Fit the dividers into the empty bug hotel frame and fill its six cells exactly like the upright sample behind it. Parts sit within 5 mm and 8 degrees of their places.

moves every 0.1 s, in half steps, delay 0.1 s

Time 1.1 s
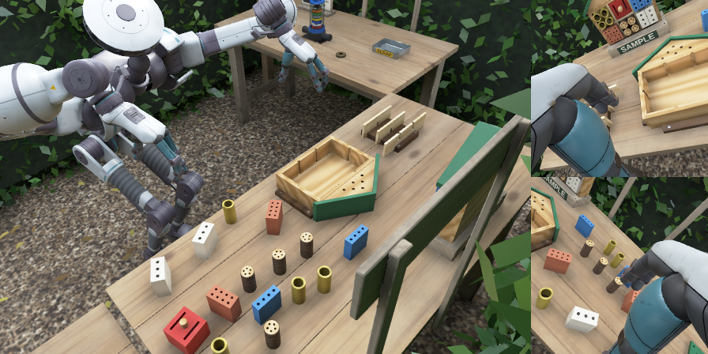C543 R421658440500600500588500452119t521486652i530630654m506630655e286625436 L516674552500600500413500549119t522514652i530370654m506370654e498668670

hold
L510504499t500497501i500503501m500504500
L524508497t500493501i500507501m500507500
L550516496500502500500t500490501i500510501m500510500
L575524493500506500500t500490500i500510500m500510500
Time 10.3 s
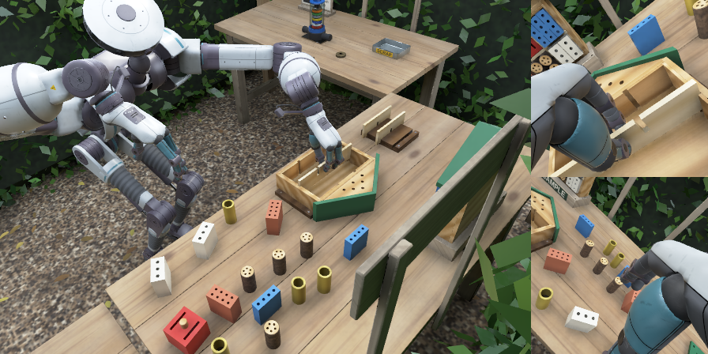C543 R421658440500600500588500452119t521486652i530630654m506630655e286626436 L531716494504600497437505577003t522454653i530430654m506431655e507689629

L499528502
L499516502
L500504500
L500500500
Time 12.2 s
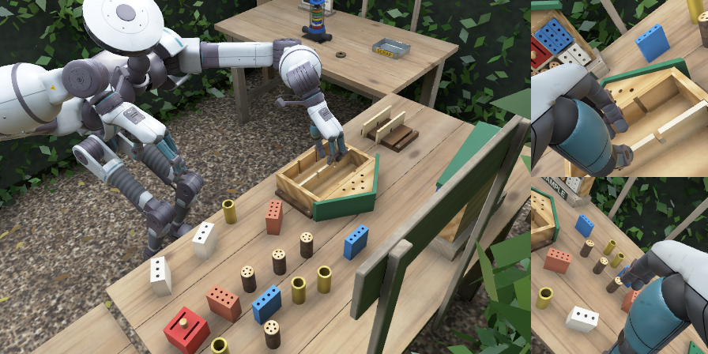C543 R421658440500600500588500452119t521486652i530630654m506630655e286625436 L533706496504600497437505578020t522462653i530422654m506421655e507684629

L579494573e496494550
L584502575501498503500e495496552
L582500575e494500545
L582502575502498501500e493500542
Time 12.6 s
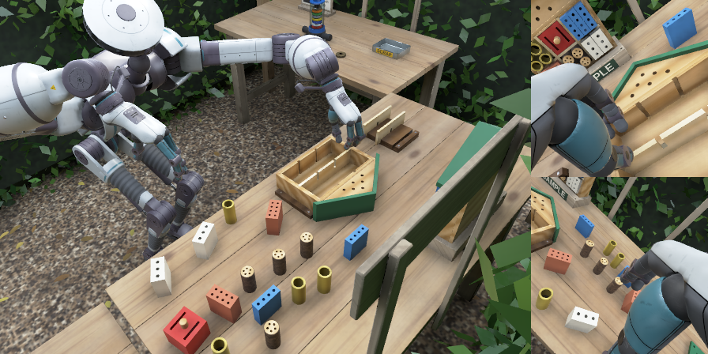C543 R421658440500600500588500452119t521486652i530630654m506630655e286626436 L550704510503600498436504577020t522462653i530422654m506421655e506683639

L582500575502496501500
L582502575
L584500575500498500500
L584502575502496501500e495496522
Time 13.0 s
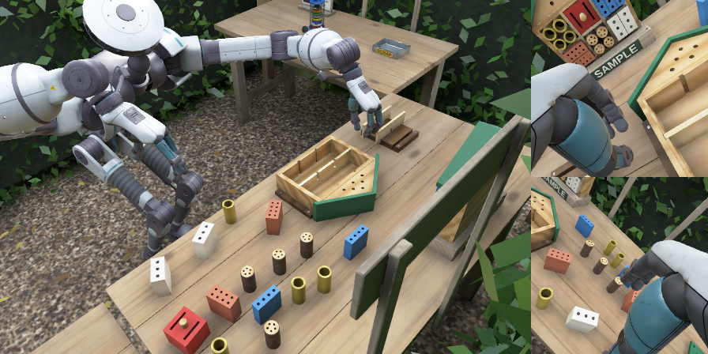C543 R421658440500600500588500452119t521486652i530630654m506630655e286626436 L567704526502600498435502576020t522462653i530422655m506421655e505683647

L582502575e497490519
L582504575
L581508574502498501500
L576516569502496501500
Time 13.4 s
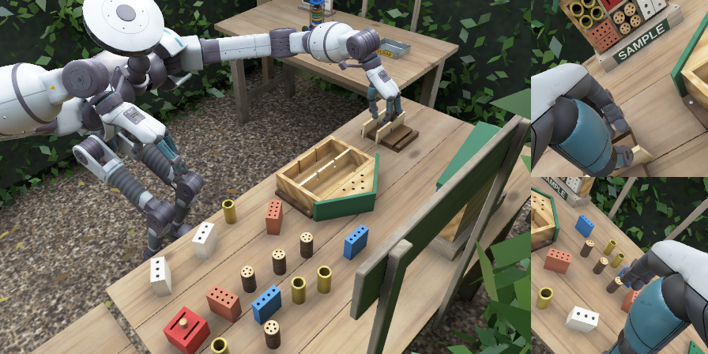C543 R421658440500600500588500452119t521486652i530630654m506630655e286626436 L588705544500600499434501575020t522462653i530422655m506421655e504683651

L568524562
L551524548
L533518532e498500504
L516508513
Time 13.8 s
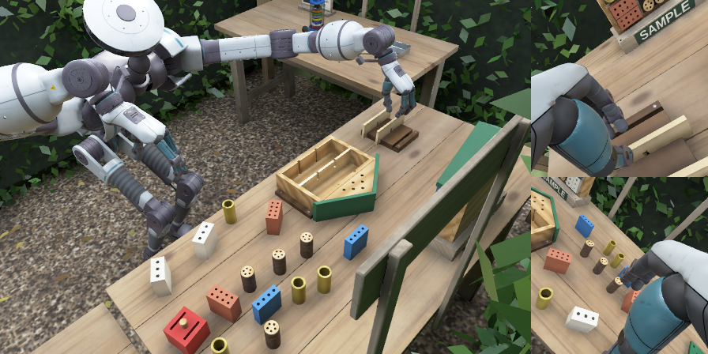C543 R421658440500600500588500452119t521486652i530630654m506630655e286626436 L600709555499600500432500574020t522462653i530422654m506421655e504684650

hold
L500500500
L500502500
hold
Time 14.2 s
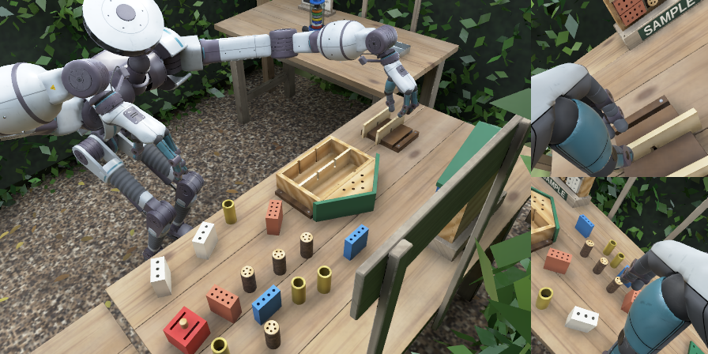C543 R421658440500600500588500452119t521486652i530630654m506630655e286625436 L602709557500600500432500574021t522462653i530422655m506421655e504683650

hold
L500510500
L500522500
L500538500
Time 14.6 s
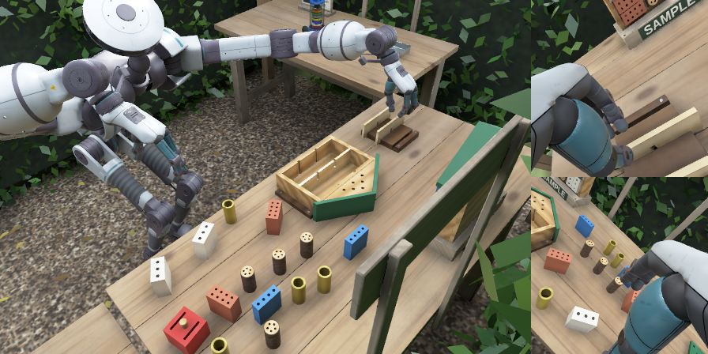C543 R421658440500600500588500452119t521486652i530630654m506630655e286625436 L602711557500600500432500574021t522462653i530422654m506421655e504684651

L500544500
L500540500
L500530500t500499500i500501500m500503499
L500516500t500495500i500505500m500506499
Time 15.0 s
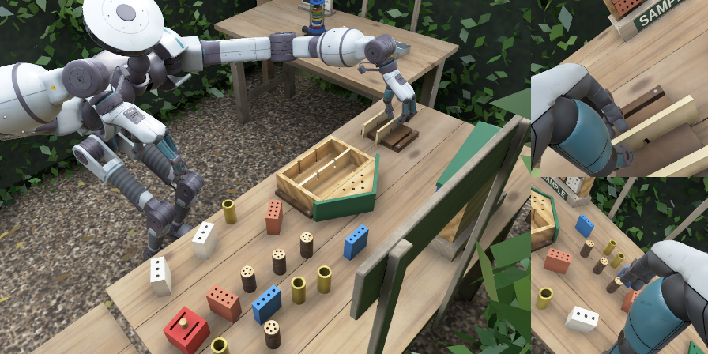C543 R421658440500600500588500452119t521486652i530630654m506630655e286625436 L602719557500600500432500574021t522462653i530422655m506421655e504688652

L500508500
Li500505500m500504500
Lt500496500i500505500m500504500
Li500505500m500504500
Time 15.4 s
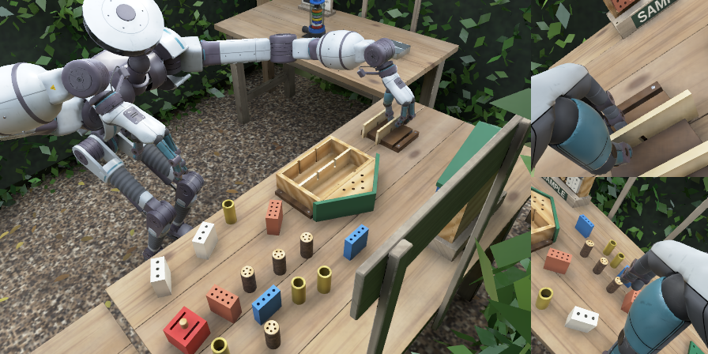C543 R421658440500600500588500452119t521486652i530630654m506630655e286625436 L602721557500600500432500574011t522458653i530427655m506427654e503689652

Lt499496500i500505500m500504500
L500502500t499501500i500501500m500501500
Lt500495498i500503498
Lt501488496i500507497m500502498
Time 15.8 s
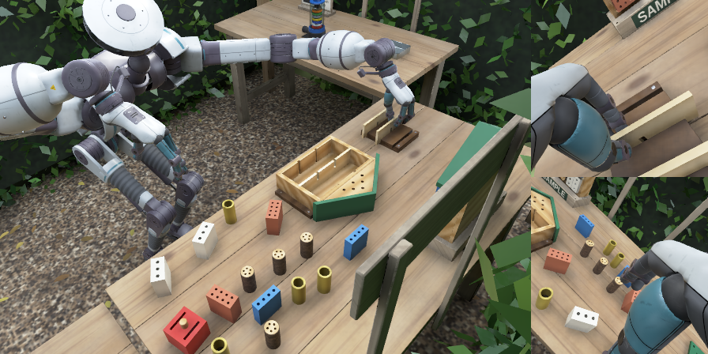C543 R421658440500600500588500452119t521486652i530630654m506630655e286625436 L602721557500600500432500574006t521457654i530431655m506430654e503689652

L500498500t502484495i500509496m500504498
L500484500
L500464500i499510497e504476497
L500434500t501487496
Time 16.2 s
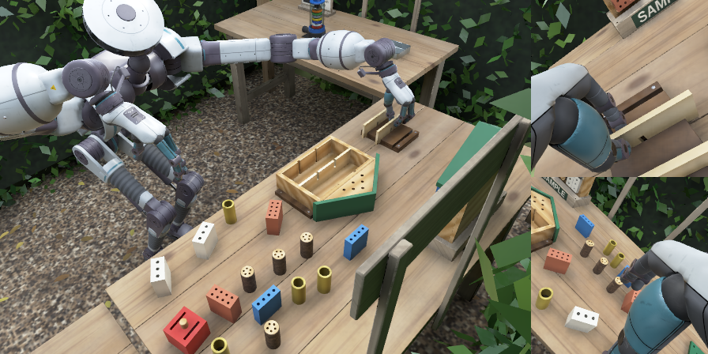C543 R421659440500600500588500452119t521486652i530630654m506630655e286625436 L602720557500600500432500574003t522454653i530431654m505430654e504689652

L498412499
L490412490500502500500
L481428481500508500500
L470452468500520500500
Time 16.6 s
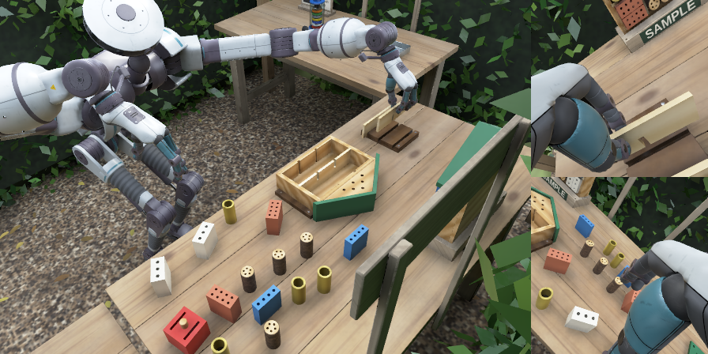C543 R421658440500600500588500452119t521486652i530630654m506630655e286625436 L601704556500600500433500574003t521454653i529431655m505430654e504681650

L459474457502530501500
L454490450502536501500e503498479
L454496450500536500500e504498480
L457500454499538502500e504500475
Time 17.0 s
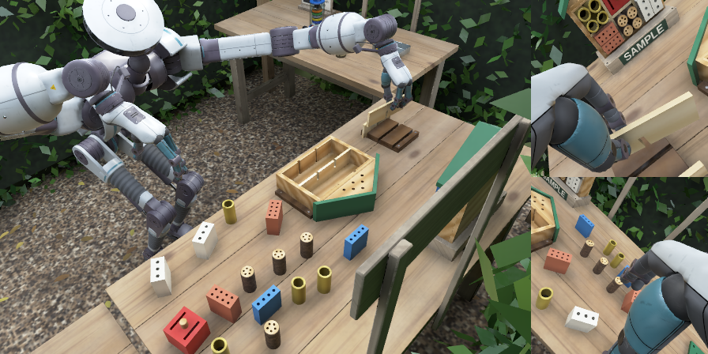C543 R421658440500600500588500452119t521486652i530630654m506630655e286625436 L593697548501600500449500586003t521454653i529431655m505430654e505679646

L456500455499538502500
L455500453499538502500
L455500453500538500500
L458500452500538500500
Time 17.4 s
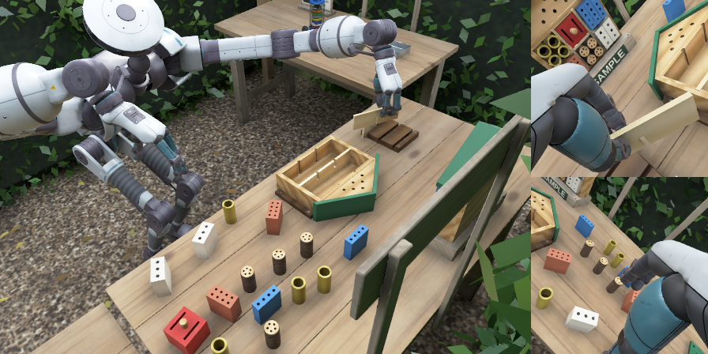C543 R421658440500600500588500452119t521486652i530630654m506630655e286625436 L584697538501600500474500597003t521454653i529431655m505430654e506680640

L457500454501538503500
L455500453501536503500
L455502453499536502500
L455502453500538500500e503494454
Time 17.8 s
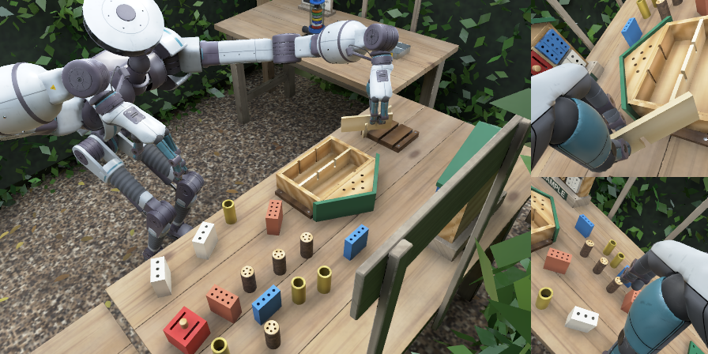C543 R421658440500600500588500452119t521486652i530630654m506630655e286625436 L574697528501600500502500600003t521454653i529431655m505430654e507681631

L457500454502538501500
L455498453502538501500
L455500453499538502500
L457500454500538500500
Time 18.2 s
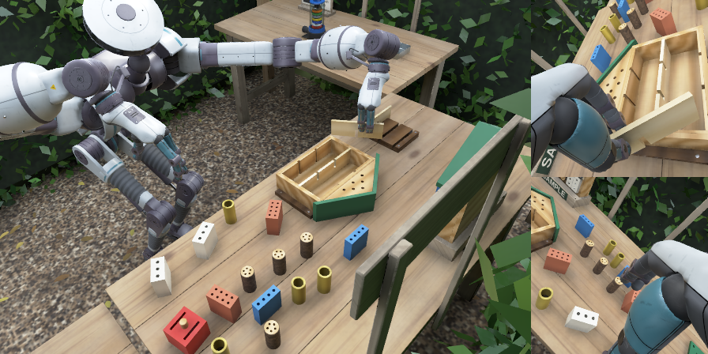C543 R421658440500600500588500452119t521486652i530630654m506630655e286625436 L564697518501600500530500595003t521454653i529431655m505430654e507680621

L457500454502536501500
L455498453502536501500
L455498453500538500500e492486439
L453504449500536500500e491488441
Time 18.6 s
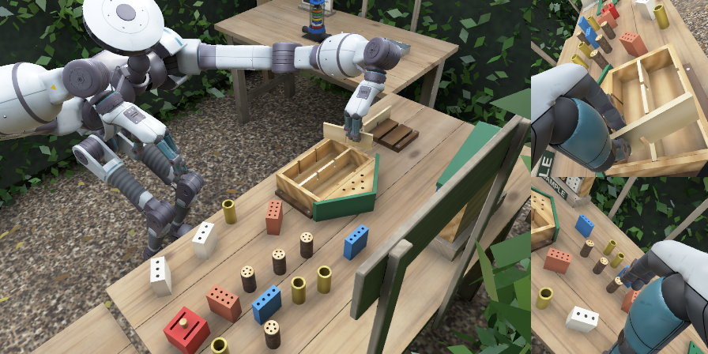C543 R421658440500600500588500452119t521486652i530630654m506630655e286625436 L554697507501600500558500582003t521454653i529431655m505430654e505679605

L453510449500532500500e490494442
L462520461502520501500
L476520473502510501500
L488516489
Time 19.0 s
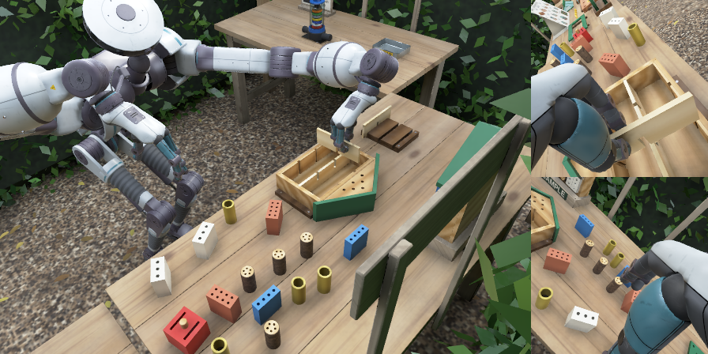C543 R421658440500600500588500452119t521486652i530630654m506630655e286625436 L545699498501600500572500569003t521454653i529431655m505430654e504678598

hold
hold
Lt503487496
hold
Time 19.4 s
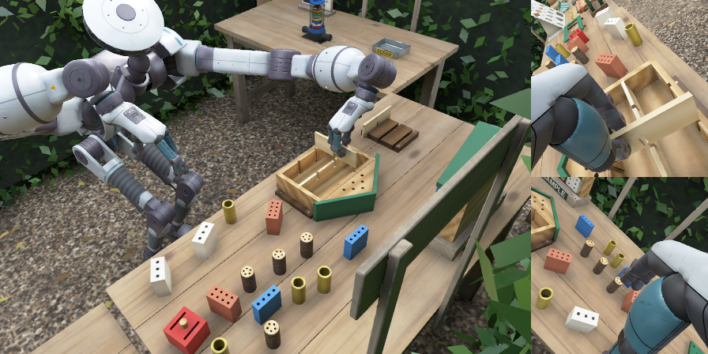C543 R421658440500600500588500452119t521486652i530630654m506630655e286625436 L544701497500600500573500568003t521454653i529431655m505430654e504680596

Le502484508
Le504466518
Le504460518
Le502458517
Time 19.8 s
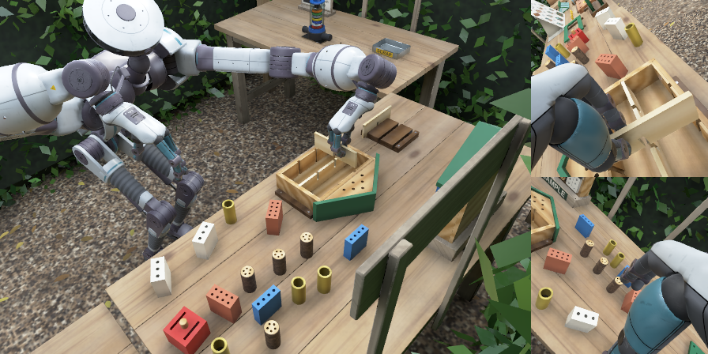C543 R421659440500600500588500452119t521486652i530630654m506630655e286626436 L544702497500600500573499568003t522454653i529431655m505430654e504674599

Le500460512
Le500462509
Le498460512
L502500501e496460511
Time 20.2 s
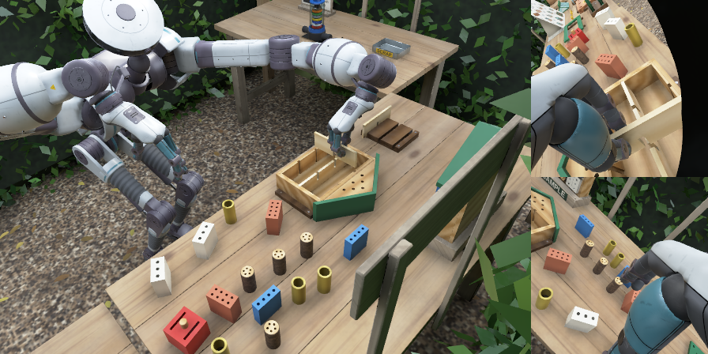C543 R421658440500600500588500452119t521486652i530630654m506630655e286625436 L543701497500600500573500568003t522454653i529431655m505430654e504668600

Le495460504
Le494458503
Le494464503
L500500500
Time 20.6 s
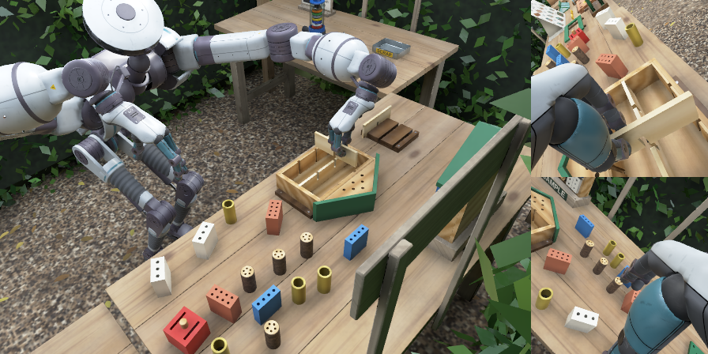C543 R421658440500600500588500452119t521486652i530630654m506630655e286625436 L544701497500600500573500568003t522454653i529431655m505430654e503659602

hold
hold
Le499496502
L500500500498500499500e497476501
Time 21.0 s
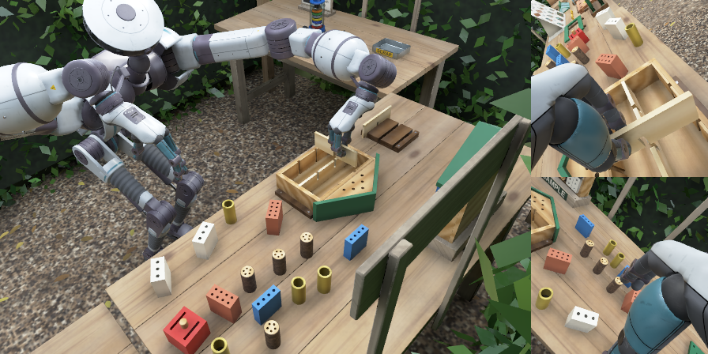C543 R421658440500600500588500452119t521486652i530630654m506630655e286625436 L544701497500600500573500568003t522454653i529431655m505430654e503657602

Re497494501 Le493464501
Le489458494
Re499502502 L497502501e490464493
Le489456492
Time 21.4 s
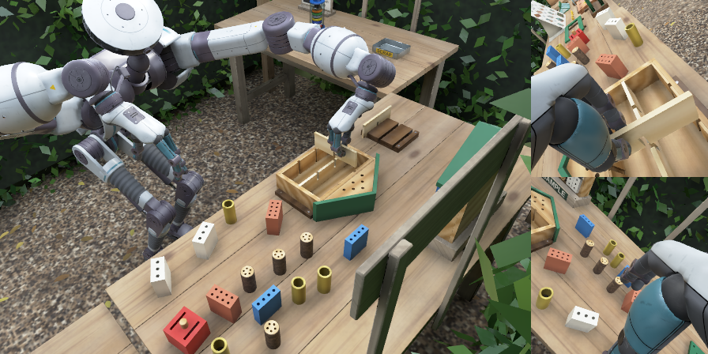C543 R421658440500600500588500452119t521486652i530630654m506630655e286625437 L543702497500600500573500568003t522454653i529431655m505430654e502651602

Le488458489
Le487460486
Le485460485
Le485464485
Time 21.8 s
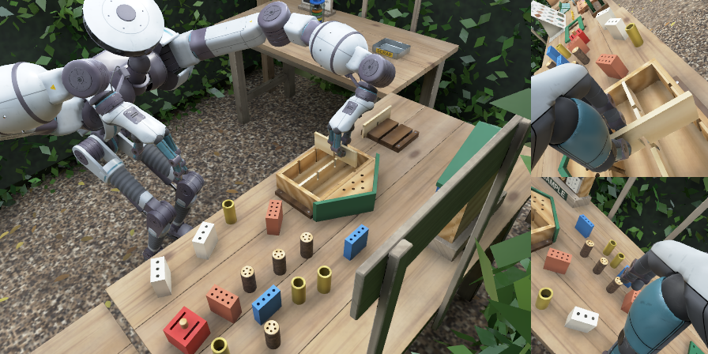C543 R421658440500600500588500452119t521486652i530630654m506630655e286625437 L544701497500600500573500568003t522454653i529431655m505430654e499642600

L502502501e488474484
Le491482491
hold
hold
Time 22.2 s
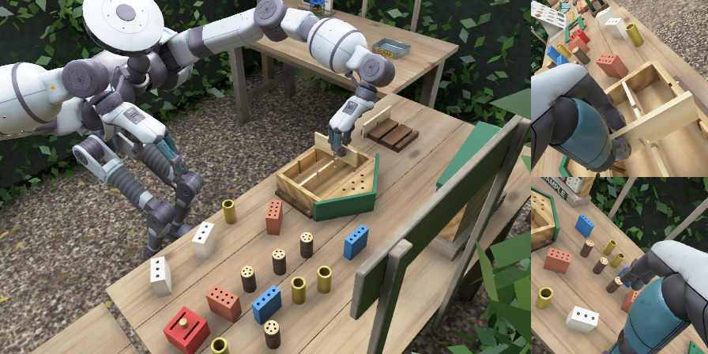C543 R421658440500600500588500452119t521486652i530630654m506630655e286625437 L544701497500600500573500568003t522454653i529431655m505430654e497637597

hold
L501502498499500506500
L501504498499500511500
Le509526496
L500506500
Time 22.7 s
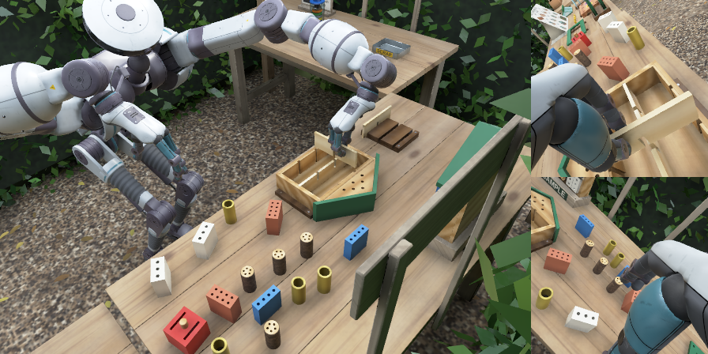C543 R421658440500600500588500452119t521486652i530630654m506630655e285625437 L544702497497600499573503568003t522454653i529431655m505430654e497639596

L499510502e509518509
L499516502e511522506
L500520500e510522503
L501516498e506514501
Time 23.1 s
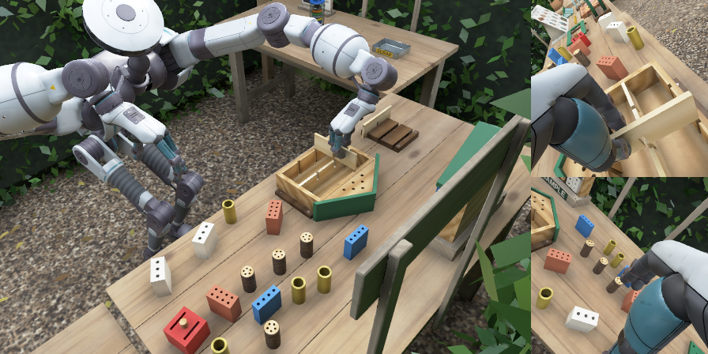C543 R421658440500600500588500452119t521486652i530630654m506630655e286625437 L544704497496600499573504568003t522454653i529431655m505430654e499643597

L500514500e507514504
Re502502496 L499512502e507516504
L500510500
hold
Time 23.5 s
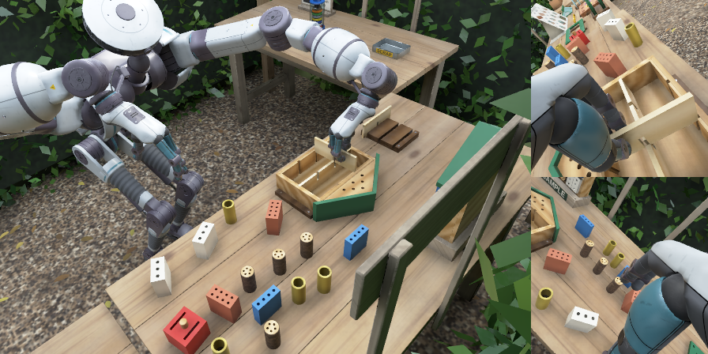C543 R421658440500600500588500452119t521486652i530630654m506630655e286625437 L544707497496600499573504568003t522454653i529431655m505431654e500646598

hold
hold
L501492498t500487496i500510496
L501480498e501500498
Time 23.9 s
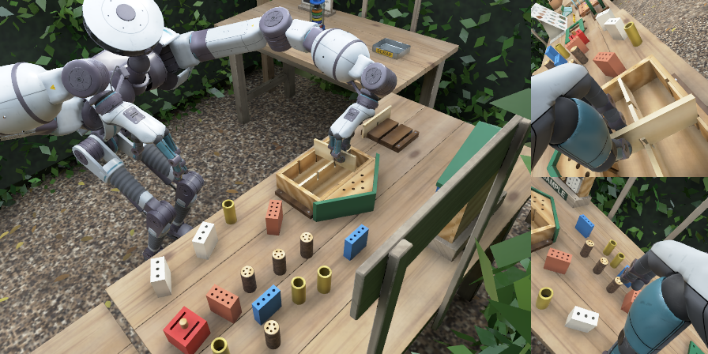C543 R421658440500600500588500452119t521486652i530630654m506630655e286625436 L544707497496600499573504568003t522454653i530431655m505430654e500647598

L500474500e503504504
L499476502
L502482501
L500494500
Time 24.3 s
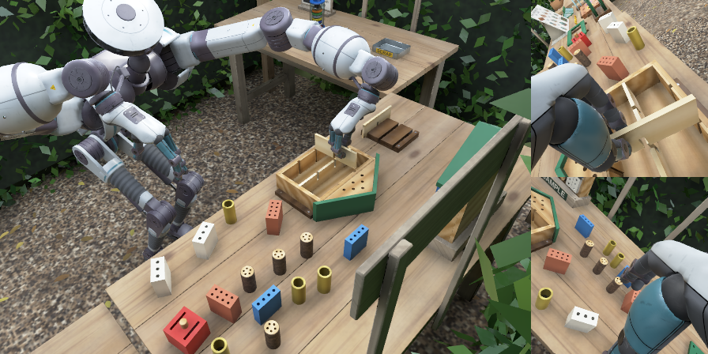C543 R421658440500600500588500452119t521486652i530630654m506630655e286625436 L544702497496600499573504568003t522454653i530431654m505430654e500647599

hold
hold
L501502498507498504500
L502504496511496508500e496520466
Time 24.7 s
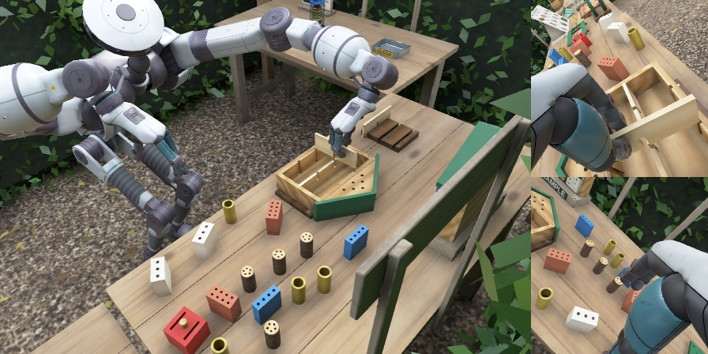C543 R421659440500600500588500452119t521486652i530630654m506630655e286625436 L544702497496600500573504568003t522454653i530431654m505430654e500647599

L500506496
L501508498e504516497
Re501502498 L502506501e504514505
L501510503e504518505
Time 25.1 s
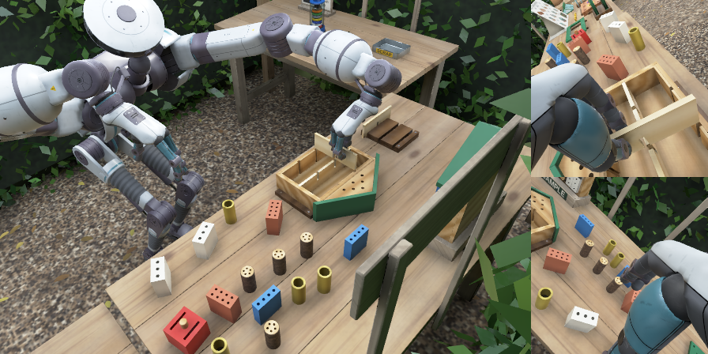C543 R421659439500600500588500452119t521486652i530630654m506630655e286626436 L544704496492600504572503569003t522454653i530431654m505430654e500650595

L500512500e503516506
L500516500e505518503
L499516497e503516504
L500514500e504518505
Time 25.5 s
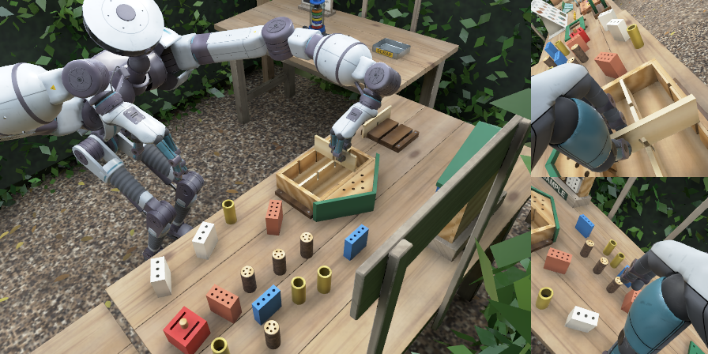C543 R421659440500600500588500452119t521486652i530630654m506630655e286626436 L544706497492600504572503569003t522454653i530431654m505430654e501654596

L500508500
hold
hold
hold
Le497492501
